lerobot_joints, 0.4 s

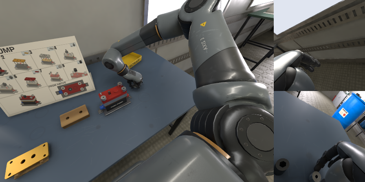R joints 109 58 -124 91 -75 93 -20, 493 -261 841, 1 -1 -100, -50 -87 1, 12, tips 17 27 123, 25 65 125, 6 45 64, -14 43 56. L joints -35 59 64 135 61 -101 45, 313 566 1011, 0 1 -100, -70 -71 -1, 96, tips 17 13 122, 29 -106 123, 6 -107 125, -18 -107 121. Torso joints 531. Base. Camera 117 -41 1284, 57 -35 -74, -52 -85 0
{"right_j1.pos": 109.5, "right_j2.pos": 58.4, "right_j3.pos": -123.7, "right_j4.pos": 91.0, "right_j5.pos": -74.7, "right_j6.pos": 93.5, "right_j7.pos": -19.7, "right_grip.pos": 12, "right_thumb_x.pos": 16.8, "right_thumb_y.pos": 26.6, "right_thumb_z.pos": 123.5, "right_index_x.pos": 25.2, "right_index_y.pos": 65.4, "right_index_z.pos": 125.0, "right_middle_x.pos": 5.6, "right_middle_y.pos": 44.7, "right_middle_z.pos": 63.5, "right_ring_x.pos": -13.6, "right_ring_y.pos": 43.0, "right_ring_z.pos": 56.5, "left_j1.pos": -35.3, "left_j2.pos": 59.5, "left_j3.pos": 64.4, "left_j4.pos": 134.5, "left_j5.pos": 60.6, "left_j6.pos": -101.0, "left_j7.pos": 44.6, "left_grip.pos": 100, "left_thumb_x.pos": 16.9, "left_thumb_y.pos": 12.7, "left_thumb_z.pos": 122.0, "left_index_x.pos": 29.1, "left_index_y.pos": -106.0, "left_index_z.pos": 123.5, "left_middle_x.pos": 5.6, "left_middle_y.pos": -106.9, "left_middle_z.pos": 124.6, "left_ring_x.pos": -18.0, "left_ring_y.pos": -107.0, "left_ring_z.pos": 121.0, "t1.pos": 531.4, "forward.pos": 0.0, "left.pos": 0.0, "turn_left.pos": 0.0}

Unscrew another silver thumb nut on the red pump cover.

{"right_j1.pos": 110.4, "right_j2.pos": 59.0, "right_j3.pos": -123.4, "right_j4.pos": 91.4, "right_j5.pos": -74.5, "right_j6.pos": 94.4, "right_j7.pos": -20.0, "right_grip.pos": 17, "right_thumb_x.pos": 16.9, "right_thumb_y.pos": 23.2, "right_thumb_z.pos": 123.5, "right_index_x.pos": 25.0, "right_index_y.pos": 68.8, "right_index_z.pos": 125.0, "right_middle_x.pos": 5.6, "right_middle_y.pos": 43.5, "right_middle_z.pos": 74.2, "right_ring_x.pos": -13.4, "right_ring_y.pos": 41.0, "right_ring_z.pos": 65.2, "left_j1.pos": -35.3, "left_j2.pos": 59.4, "left_j3.pos": 64.5, "left_j4.pos": 134.5, "left_j5.pos": 60.6, "left_j6.pos": -101.0, "left_j7.pos": 44.6, "left_grip.pos": 100, "left_thumb_x.pos": 16.9, "left_thumb_y.pos": 12.7, "left_thumb_z.pos": 122.0, "left_index_x.pos": 29.1, "left_index_y.pos": -106.0, "left_index_z.pos": 123.5, "left_middle_x.pos": 5.6, "left_middle_y.pos": -106.9, "left_middle_z.pos": 124.6, "left_ring_x.pos": -18.0, "left_ring_y.pos": -107.0, "left_ring_z.pos": 121.0, "t1.pos": 531.4, "forward.pos": 0.0, "left.pos": 0.0, "turn_left.pos": 0.0}
